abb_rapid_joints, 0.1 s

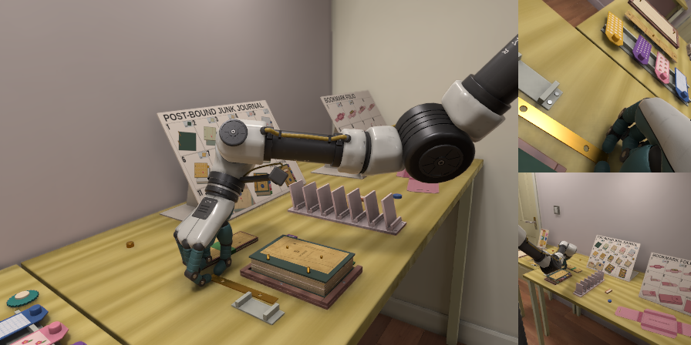R joints 26 28 71 57 -77 -57, 522 -368 776, 0 0 -100, 68 73 0, 4, tips 18 33 107, 19 59 108, 6 45 65, -10 41 58, -22 42 52. Torso joints 351. Base. Camera 481 165 1092, -9 -96 -25, -99 10 -5
MoveAbsJ [26.4,28.5,71.5,56.7,-77.1,-57.3], vmax, fine, tool0;
g_MoveTo 3.7;
Set_thumb [17.9,33.1,106.5];
Set_index [18.8,58.7,107.8];
Set_middle [5.9,45.0,64.9];
Set_ring [-9.8,41.3,57.9];
Set_little [-21.9,41.5,51.8];
Set_torso [351.1];
Set_base [0.0,0.0,0.0];

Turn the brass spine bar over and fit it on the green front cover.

MoveAbsJ [34.9,26.2,59.7,56.1,-81.0,-68.8], vmax, fine, tool0;
g_MoveTo 0.0;
Set_thumb [18.4,35.9,104.2];
Set_index [19.2,55.6,106.0];
Set_middle [6.0,44.1,65.6];
Set_ring [-9.9,41.5,57.8];
Set_little [-21.4,41.1,52.0];
Set_base [0.1,0.0,0.0];
